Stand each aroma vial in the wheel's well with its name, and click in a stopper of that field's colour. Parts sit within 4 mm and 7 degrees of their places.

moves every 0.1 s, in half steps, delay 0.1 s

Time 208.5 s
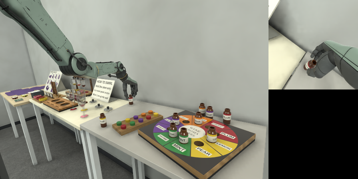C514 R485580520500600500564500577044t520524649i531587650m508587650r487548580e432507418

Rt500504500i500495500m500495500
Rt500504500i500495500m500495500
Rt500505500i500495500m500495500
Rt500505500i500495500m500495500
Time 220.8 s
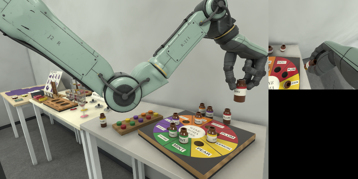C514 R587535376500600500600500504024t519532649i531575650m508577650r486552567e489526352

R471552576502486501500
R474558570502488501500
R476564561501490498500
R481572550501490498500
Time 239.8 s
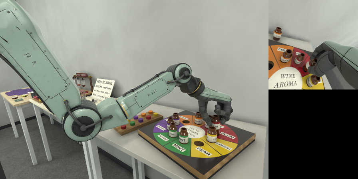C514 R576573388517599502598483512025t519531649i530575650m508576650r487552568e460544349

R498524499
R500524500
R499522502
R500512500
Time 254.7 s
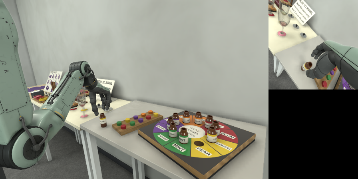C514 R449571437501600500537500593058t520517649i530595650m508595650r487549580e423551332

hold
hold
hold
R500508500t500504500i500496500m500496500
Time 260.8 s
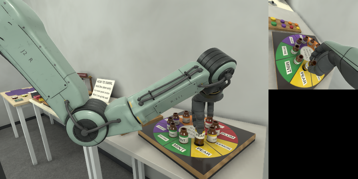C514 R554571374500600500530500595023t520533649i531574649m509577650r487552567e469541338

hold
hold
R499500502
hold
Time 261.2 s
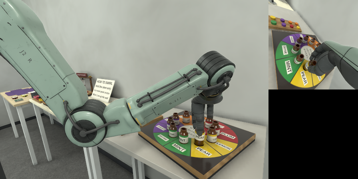C514 R554571374500600500531500595023t520533649i531574649m509577650r487552567e468541338

hold
R501500498
R500502497
R500512497
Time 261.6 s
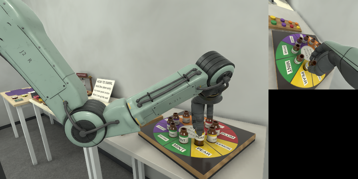C514 R554571374500600500531500595023t520533649i531574649m509577650r487552567e468541338

R500522500
R500522500
R500518500
R500512500
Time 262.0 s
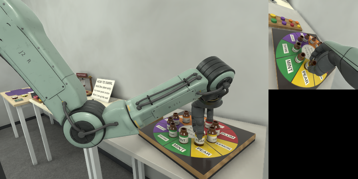C514 R554575374500600500530500595023t520533649i531574649m509577650r487552567e467542338

hold
Rt500511497i499497499
Rt500513497
Rt500509498m499494498
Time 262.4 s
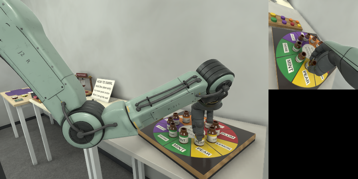C514 R554576374500600500531500595024t520533649i531574649m509577650r487552567e467542338

R500504500t500503500i500499500m500498500
Rt500499500i501500500m501500500
Ri500501500m500501500
Rt500499500
Rt500499500i500501500m500501500
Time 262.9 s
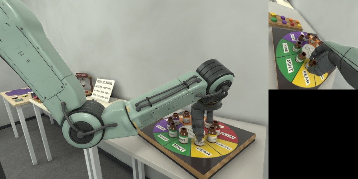C514 R554577374500600500531500595026t520531649i531575650m509578651r487552567e467542338

Rt500497500i500503500m500503500
Rt500494499i500509500m500508499r500499504
Rt500492499i500512500m500509499r500498506
R500488500i500510500m500508499r500499506
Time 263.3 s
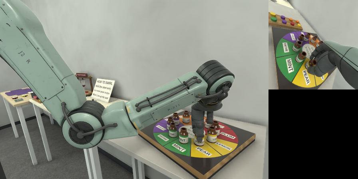C514 R554577374500600500531500595034t520528649i531580650m508582650r487551568e467542338

R499470502t499497500m500504500r500499507
R494446513m500501500r500499506
R487434531500502500500
R477452560499504502500t500501500r500499502
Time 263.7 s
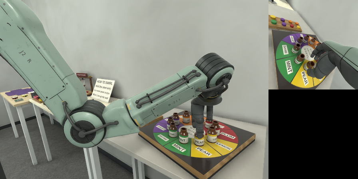C514 R554571375501600500531500595048t519522648i531589650m508590650r487549577e468541339

R466482585500506503500
R460502598502508501500r500500501
R459510599500508500500
R459512596500508500500
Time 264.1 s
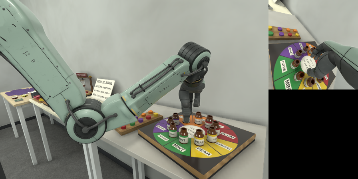C514 R546565394500600500536500593047t519523648i531589650m508590650r487548579e463543346

R459514596501508498500
R460514598501508498500
R460514598503506500500
R459514597503506500500
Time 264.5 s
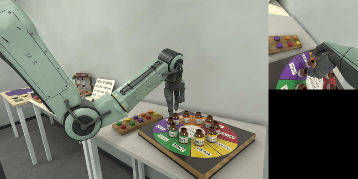C514 R538567413500600499541501591047t519523648i531590650m508590650r487549580e459544351

R459514597502508501500
R460514598500508500500
R463516595501508498500
R467532580501506498500
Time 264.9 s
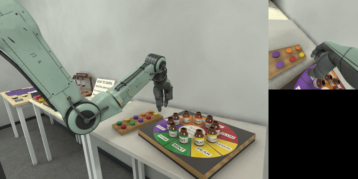C514 R529571435500600499546501589047t519523648i531590650m508590650r487549580e455544359

R476546558503504500500
R487542531
R496528507
R500516500
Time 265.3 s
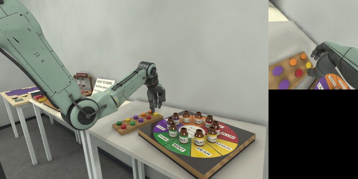C514 R523579449500600500549500587047t519523648i531590650m508590650r487549580e453543363

R501508498
R500504500
hold
hold
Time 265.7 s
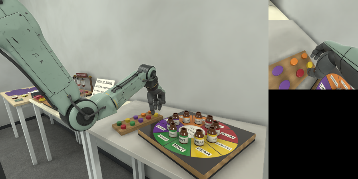C514 R523581449500600500549500587047t519523648i531590650m508590650r487549580e452544362

hold
hold
R502512501t500501500i500499500m500498500
R502522501t500505500i500496500m500495500
R500524500
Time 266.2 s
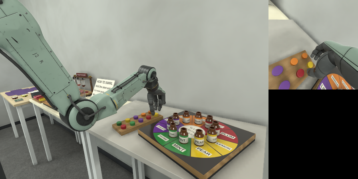C514 R524583449500600500549500587046t519524648i531589650m508588650r487549580e452544362

R500522500t500504500i500496500m500495500
R500514500t500503500i500496500m500495500
Rt500503500i500496500m500495500
Rt500504500i500496500m500495500
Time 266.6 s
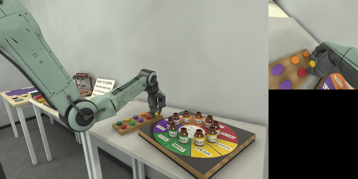C514 R524586449500600500549500587035t520528649i531583650m508582650r487549580e452544362

Rt500504500i500496500m500495500
Rt500505500i500496500m500495500
Rt500505500i500496500m500495500
Rt500505500i500496500m500495500
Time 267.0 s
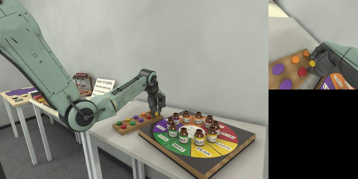C514 R524586449500600500549500587026t520531649i531578650m508575650r487549580e452544362

Rt500506500i500496500m499500500
Rt500506500i500496501m500501500
Rt500501499i500496500
Ri500494500
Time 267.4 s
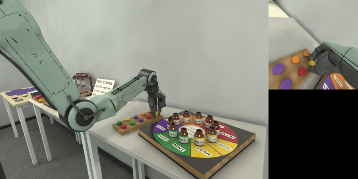C514 R524586449500600500549500587021t519535649i531574650m508575650r487549580e452544362

Rt501515496i499494498m499493497r500500499
Rt503529491i497489496m499487495r500500496
Rt505539485i497485493m499483492
Rt505536486i497484493r500500496
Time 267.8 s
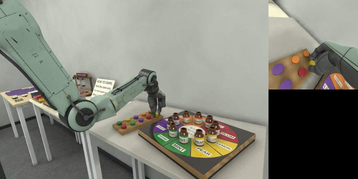C514 R524586449500600500549500587016t519537648i531572650m508574650r487549577e452544362

Rt504532488i497485494m499484493r500500497
R500500500t503524492i497489496m499488495r500500497
R500490500t503528490i497487495m499486494r500500497
R501474498t503527490m500487494r500501497
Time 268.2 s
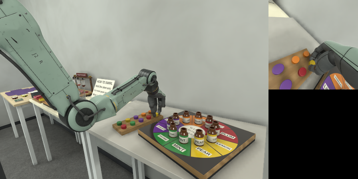C514 R524586449500600500549500587016t519538648i531572650m507574650r487549573e452544362

R503448497500502500500t503525492i498488496m500488495r500501497
R506428490r500501497
R518420473500506500500t503526491i498487495m500487494
R529426454500510500500t503530489i498485494m500485493r500501498
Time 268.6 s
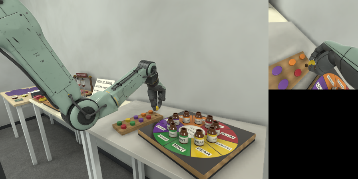C514 R525572446500600501551499586016t519538649i531572650m508574650r487550569e454543363

R541446435499512502500t503533487i497484494m499484493r500502499
R550468421499514502500t504535486i497483494m499483492
R553486414499516502500
R553494414497518500500t504534486
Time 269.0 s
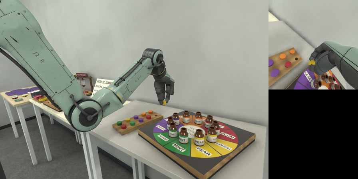C514 R534563432500600501559499581016t519538648i531572650m508574650r487552568e457543360

R553496414498518499500
R553496414498518499500t503531488i497485494m499484493
R553498414500518500500
R553496414500518500500t504534486i496484493m499483492
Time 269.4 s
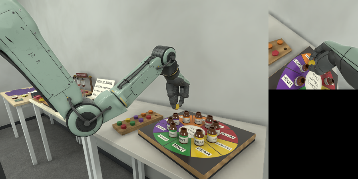C514 R546563413500600500569500572016t519538648i532572650m508574650r487552568e459543354

R552496416497516500500
R552496416497516500500t504531488i497485494m499484492
R552496416498518499500t504532487i497484494m499483492
R552498416498518499500t503529489i497486495m499485493r499500499
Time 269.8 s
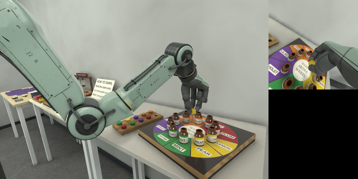C514 R558562394499600500578500563016t519538648i531572650m508574650r487552568e463542349

R548504423498516499500t503528490
R539512436500512500500t502524492i498488496m499487495
R521518463500508500500t503528490i498486495m499486494
R508518488t503531488i497485494m499484492
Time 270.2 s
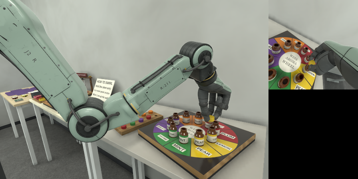C514 R567563378499600501584500554016t519538649i531572650m508574650r486552567e467541344

R500514500t504532487i497484494m499483492
R500508500498500499500
R500504500
hold
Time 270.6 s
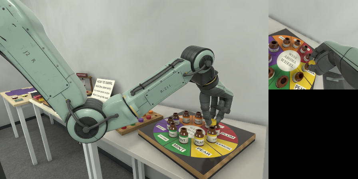C514 R568566378500600500585500553016t519538648i532572650m508574650r486552567e467542343

hold
hold
R498506499
R498512496
R498516496
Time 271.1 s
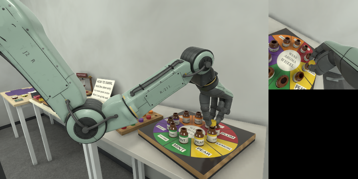C514 R567567378500600500585500553016t520538648i532572650m508574650r486552567e466542343

R498514499
R500508500
hold
hold
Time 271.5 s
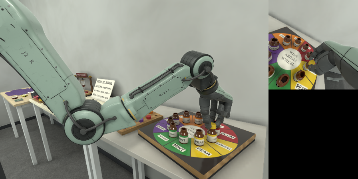C514 R567570377500600500585500553016t520538648i532572650m508574650r486552567e465542343

R500510500
R500518500
R497526500t504533487i496483494m499482492
R497534500
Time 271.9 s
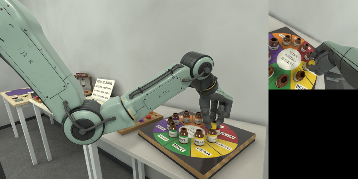C514 R568570377501600500585499553015t519538648i532572650m508574650r486552567e465542343

Rt504535486i497484494m499483493
hold
R498532499
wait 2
R497526500
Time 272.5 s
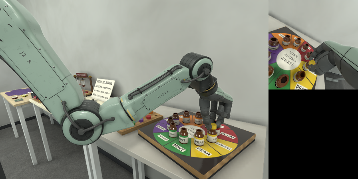C514 R568570377502600500585498553015t519538648i532571649m508574649r486552567e465542343

R497518500
R498504499
R498492499
R500486500
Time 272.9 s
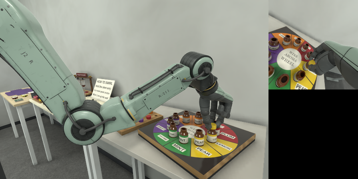C514 R567570377500600500585500553015t519538648i532571650m508574650r486552567e465543343

R500484500t504532488i496486495m499484493
R500488500t503525492i497489496m499488495
R500494500
hold
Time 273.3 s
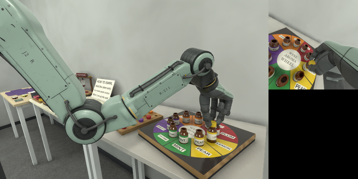C514 R567567377500600500585500553016t519538649i531572650m507574650r486552567e466542343

hold
hold
hold
R500508500t502519494i498491497m500491496
R500516500t500507498i499497499m500497499
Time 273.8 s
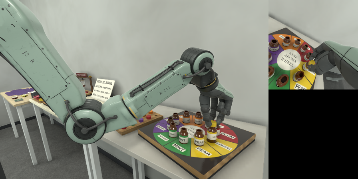C514 R567567377500600500585500553016t519538649i531572650m507574650r486552567e466542343

R500516500t500499500i500501500m500501500
R500510500
Ri500501500
Rt500499500m500501500
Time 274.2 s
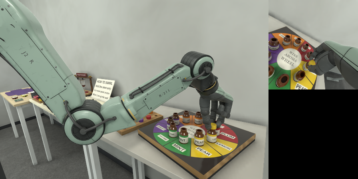C514 R567570377500600500585500553020t519536649i531574650m507576650r486552567e465542343

Rt500497500i500503500m500503500
R500502500t500494500i500508500m500507500r500498504
R500490500t500491500i500511500m501510500r501497507
R497476503t500491500i500511500m501510500r501498509
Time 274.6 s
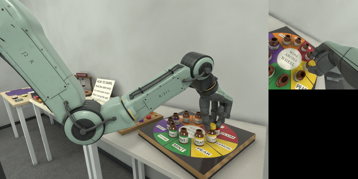C514 R567570377500600500585500553030t519531649i531580650m507581650r486550569e465542343

R486468517500496500500t500493500i500508500m501507500r500499507
R470466535500492500500m500503500r500500505
R454482556500486500500
R441498571500484500500r500500502
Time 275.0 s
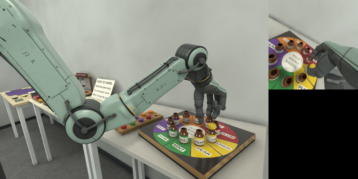C514 R563563383500600500582500557047t519523649i531590650m508590650r486549578e465542344

R434506576500482500500
R436508574502482501500
R436508574500482503500
R437508575502482501500
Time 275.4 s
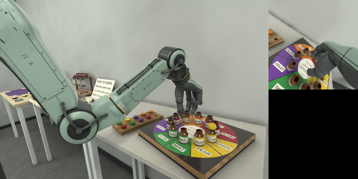C514 R549565399500600500574500567048t519523649i531590650m508590650r486549580e458545347

R436508574502482501500
R436506574500484500500
R436506574500484500500
R436508574502482501500
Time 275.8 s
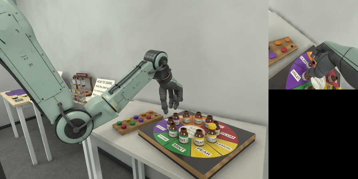C514 R535566416501600499565500576048t519523649i531590650m508590650r486549580e452546351

R439506574502482501500
R439508574502482501500
R438516571502484501500
R444526565502484501500
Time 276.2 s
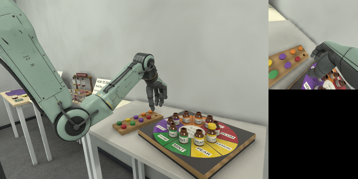C514 R521568432500600499554500584048t519523649i531590650m508590650r486549580e448546354

R458544548502488501500
R475556529502494501500
R490546512
R497528503501498498500
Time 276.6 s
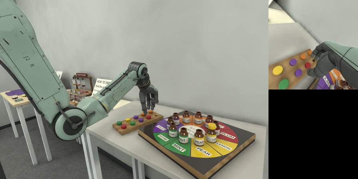C514 R512578441499600499547501588048t519523649i531590650m508590650r486549580e445547356

R500514500
R501508498
hold
hold
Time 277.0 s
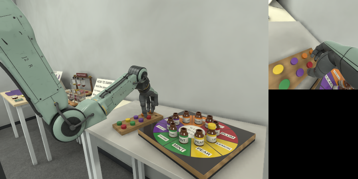C514 R512581442500600500547500589048t519523649i531590650m508590650r486549580e444547355

R500500500
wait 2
R500510500t500504500i499496500m500496500
R500520503t500506500i499494500m500494500
R500526503
